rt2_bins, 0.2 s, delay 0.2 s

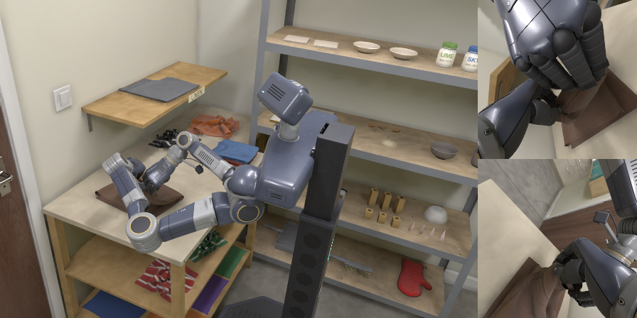R 496 81 941, 44 -14 -89, 15 99 -8, 0, tips 15 49 121, 18 59 126, 3 54 125, -13 50 122, -28 51 109. L 605 67 941, 43 -21 -88, 15 98 -16, 0, tips 17 -49 120, 17 -61 126, 4 -53 125, -12 -50 121, -28 -52 110. Base. Camera -247 1123 1837, 32 -80 -50, -91 -41 7

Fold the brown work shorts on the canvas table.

0 130 132 122 123 131 126 255 128 128 128 128 128 128 128 128 128 128 128 128 128 128 128 129 133 123 125 132 128 255 128 128 128 128 128 128 128 128 128 128 128 128 128 128 128 128 128 128
